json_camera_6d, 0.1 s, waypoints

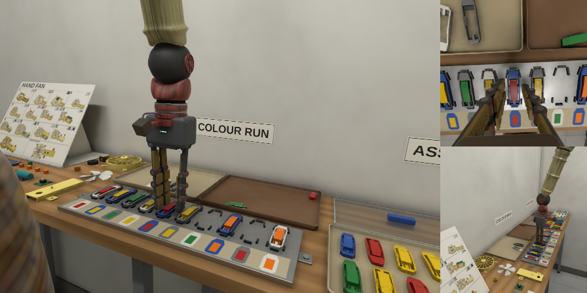R -104 113 532, -4 97 22, 92 13 -38, 32. Base. Camera 267, 4 -97 -22
{"arm": {"position": [-0.104, 0.113, 0.532], "rotation": [0.401, -0.184, 0.898, 0.915, 0.126, -0.383], "gripper": 0.032}, "base": [0.000, 0.000, 0.000]}

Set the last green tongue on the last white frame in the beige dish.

{"arm": {"position": [-0.104, 0.098, 0.529], "rotation": [0.401, -0.178, 0.898, 0.915, 0.121, -0.385], "gripper": 0.032}, "base": [0.000, 0.000, -0.001]}
